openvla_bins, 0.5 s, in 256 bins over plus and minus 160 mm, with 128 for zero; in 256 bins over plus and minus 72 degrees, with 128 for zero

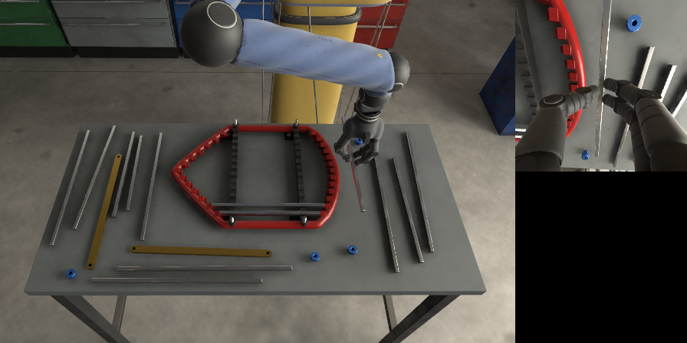R 293 -44 1217, -1 59 81, 100 -2 3, 4, tips 0 -13 175, 15 13 177, -15 13 177. Base. Camera 1881, 1 -59 -81

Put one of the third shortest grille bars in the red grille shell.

82 132 100 127 106 102 0 128 128 128 128 128 128 128 128 128 128 128 128
